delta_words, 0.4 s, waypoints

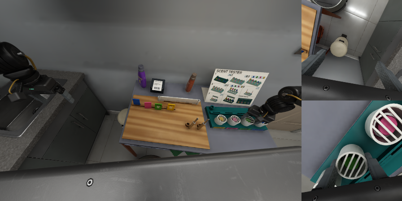R 668 642 285, 0 100 0, -76 0 65, 57. L -421 373 262, 0 100 0, -100 0 -3, 110. Base. Camera 711, 0 82 57, 100 0 0

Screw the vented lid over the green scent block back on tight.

R down 1 cw 32 close 10 L right 0 B500500500
